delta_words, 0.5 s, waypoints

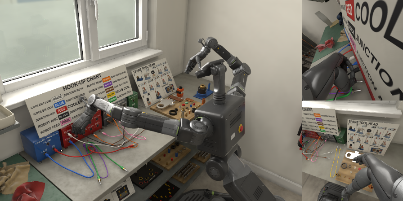R 301 642 1651, -14 79 -60, -71 34 62, 96, tips 15 -12 123, 21 106 124, 4 106 125, -13 107 122, -28 104 102. L -407 897 1253, -15 98 12, 61 0 79, 0, tips 16 -38 107, 19 -53 109, 6 -46 62, -10 -43 56, -22 -42 51. Base. Camera 974, 1 47 88, 100 -2 0

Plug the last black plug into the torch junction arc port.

R left 3 down 1 away 1 tipaway 0t500500500 L down 1 near 2 tipaway 0t506474480i506524478m500500500r500500500l500500500 B500500499
